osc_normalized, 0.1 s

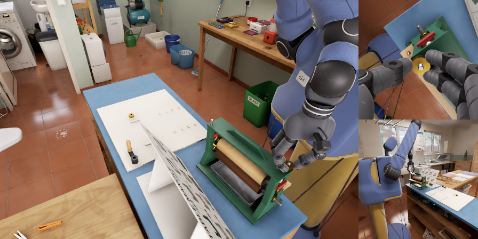R 420 263 1109, 0 -1 -100, 93 -37 1, 15, tips 0 -19 176, 15 19 178, -15 18 178. Base. Camera 831 580 1595, -21 -75 -62, -96 27 0

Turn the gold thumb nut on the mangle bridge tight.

[0.002, 0.002, 0.000, 0.002, 0.002, -0.301, 0.99, 0.000, 0.000, 0.000, 0.000, 0.000, 0.000, 0.000, 0.000, 0.000, 0.000, 0.000, 0.000]
